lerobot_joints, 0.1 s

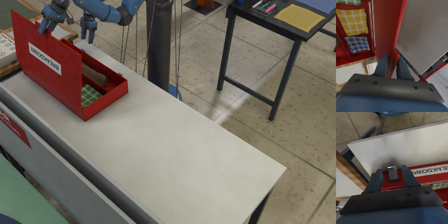R joints -21 -25 122 -6 -81 20, 334 -143 95, 29 0 -96, -2 100 0, 54. L joints -14 33 102 9 -99 -76, 663 36 386, 53 -29 -80, 84 1 55, 29. Torso joints 827. Base. Camera 1299 1364 1305, -52 -46 -72, -68 73 3
{"right_j1.pos": -20.8, "right_j2.pos": -24.7, "right_j3.pos": 122.0, "right_j4.pos": -5.8, "right_j5.pos": -81.4, "right_j6.pos": 19.8, "right_grip.pos": 58, "left_j1.pos": -13.9, "left_j2.pos": 32.8, "left_j3.pos": 102.2, "left_j4.pos": 9.0, "left_j5.pos": -98.8, "left_j6.pos": -76.5, "left_grip.pos": 30, "t1.pos": 826.6, "forward.pos": 0.0, "left.pos": 0.0, "turn_left.pos": 0.0}

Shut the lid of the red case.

{"right_j1.pos": -20.8, "right_j2.pos": -24.7, "right_j3.pos": 122.0, "right_j4.pos": -5.8, "right_j5.pos": -81.4, "right_j6.pos": 19.8, "right_grip.pos": 58, "left_j1.pos": -15.0, "left_j2.pos": 28.8, "left_j3.pos": 108.1, "left_j4.pos": 7.8, "left_j5.pos": -99.2, "left_j6.pos": -76.1, "left_grip.pos": 26, "t1.pos": 826.7, "forward.pos": 0.0, "left.pos": 0.1, "turn_left.pos": 0.0}
